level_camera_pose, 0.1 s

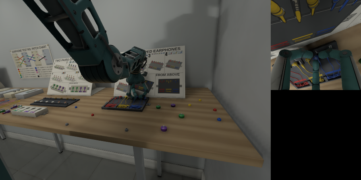R -14 245 629, 0 100 1, 32 0 -95, 19, tips 0 -18 136, 15 9 136, -15 9 136. Base. Camera 255, -3 30 95, 100 10 0
R497561407500600501532500405019t500500500i500500500m500500500 B500500500

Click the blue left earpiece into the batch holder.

R497561407500600500531500405011t500505500i496498500m504498500
